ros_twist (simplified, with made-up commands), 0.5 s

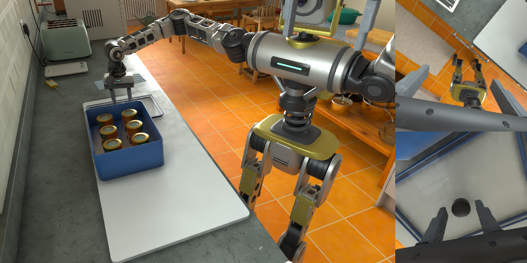R 286 -606 60, -1 0 -100, 77 -64 0, 50. L 369 163 480, 0 0 -100, 0 -100 0, 110. Base. Camera 878 343 615, -62 -56 -54, -67 74 -1

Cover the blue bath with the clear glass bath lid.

right_twist: {linear: {x: -0.001, y: 0.000, z: -0.020}, angular: {x: 0.00, y: 0.00, z: 0.00}}
right_gripper: {position: 0.050}
left_twist: {linear: {x: 0.000, y: 0.000, z: 0.000}, angular: {x: 0.00, y: 0.00, z: 0.00}}
left_gripper: {position: 0.110}
cmd_vel: {linear: {x: 0.000, y: 0.000}, angular: {z: 0.000}}
